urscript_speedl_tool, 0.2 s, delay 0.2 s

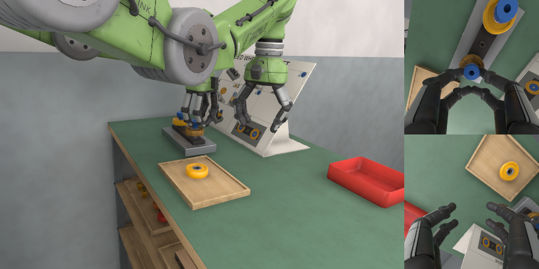R 145 184 624, 0 100 0, -90 0 44, 55, tips 18 -36 147, 18 35 147, -18 35 147, -18 -35 147. L 6 234 765, 0 100 0, 61 0 79, 22, tips 19 19 146, 18 -19 146, -18 -6 142, -18 6 142. Base. Camera 323, 2 33 94, 100 -5 0

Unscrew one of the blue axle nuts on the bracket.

speedl(in_tool([0.000, 0.000, 0.000, 0.00, 0.00, 0.00]), a=5) # right
rq_move(143) # right
set_thumb([0.000, 0.000, 0.000]) # right
set_index([0.000, 0.000, 0.000]) # right
set_middle([0.000, 0.000, 0.000]) # right
set_ring([0.000, 0.000, 0.000]) # right
speedl(in_tool([0.007, 0.040, 0.000, -0.02, -0.02, -2.20]), a=5) # left
rq_move(242) # left
set_thumb([-0.001, -0.004, -0.005]) # left
set_index([0.000, 0.000, 0.000]) # left
set_middle([0.000, 0.005, -0.006]) # left
set_ring([0.000, -0.005, -0.005]) # left
set_base([0.000, 0.000, 0.00])
